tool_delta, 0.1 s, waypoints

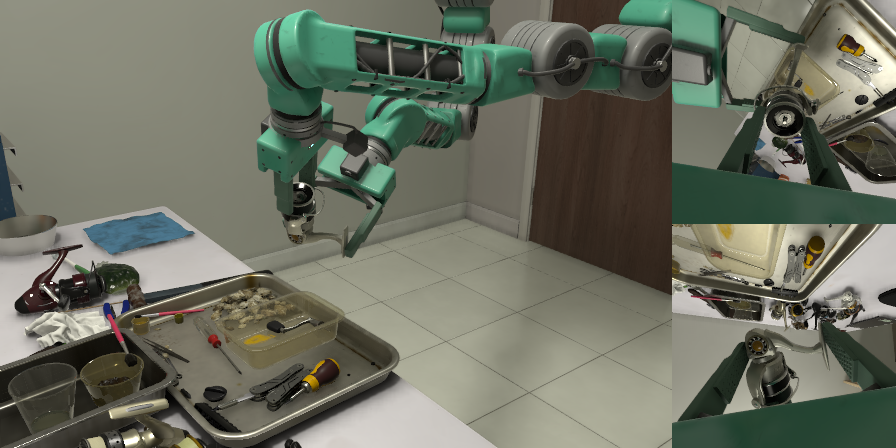R -27 359 906, -50 57 -64, 86 25 -45, 97. L -59 294 884, -5 88 48, -51 39 -77, 46. Base. Camera 568, 0 35 94, 100 1 0

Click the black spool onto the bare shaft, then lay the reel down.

R491499497500495497491 L501500506501501500491 B500500500
